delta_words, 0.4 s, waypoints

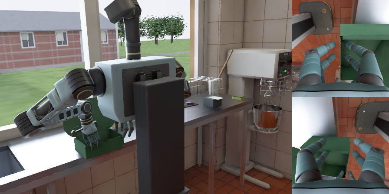R -152 543 1399, -22 98 -1, 59 12 -80, 64, tips 19 -40 131, 19 40 131, -19 40 131, -19 -40 131. L -296 556 1260, 14 98 11, -60 0 80, 23, tips 19 19 131, 19 -20 131, -19 -20 131, -19 20 131. Base. Camera 1553, -1 24 97, 100 4 0

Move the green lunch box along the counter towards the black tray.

R right 32 up 40 away 30 tipnear 4 cw 3 tipright 4t500499500i500501500m500500500r500498501 L down 12 away 1 close 11t500495500i500505500m500504500r500495500 B500500500
